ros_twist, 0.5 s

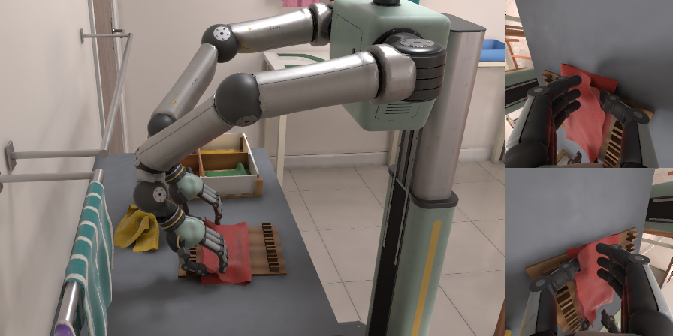R 462 -18 42, -56 9 -82, -82 7 57, 23, tips 0 -20 144, 23 19 146, 0 20 147, -23 20 147. L 469 182 38, -57 3 -82, 82 -8 -57, 25, tips 0 22 145, 23 -20 146, 0 -21 146, -23 -20 147. Base. Camera 550 1211 800, -14 -89 -44, -99 15 3

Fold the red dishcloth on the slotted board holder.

right_twist: {linear: {x: 0.004, y: 0.000, z: 0.005}, angular: {x: 0.00, y: 0.00, z: 0.00}}
right_gripper: {position: 0.027}
right_thumb: {thumb_x: 0.000, thumb_y: 0.000, thumb_z: 0.000}
right_index: {index_x: 0.000, index_y: 0.000, index_z: 0.000}
right_middle: {middle_x: 0.000, middle_y: 0.000, middle_z: 0.000}
right_ring: {ring_x: 0.000, ring_y: 0.000, ring_z: 0.000}
left_twist: {linear: {x: 0.005, y: 0.000, z: 0.005}, angular: {x: -0.01, y: 0.00, z: 0.00}}
left_gripper: {position: 0.026}
left_thumb: {thumb_x: 0.000, thumb_y: -0.002, thumb_z: 0.000}
left_index: {index_x: 0.000, index_y: 0.000, index_z: 0.000}
left_middle: {middle_x: 0.000, middle_y: 0.000, middle_z: 0.000}
left_ring: {ring_x: 0.000, ring_y: 0.000, ring_z: 0.000}
cmd_vel: {linear: {x: 0.000, y: 0.000}, angular: {z: 0.000}}
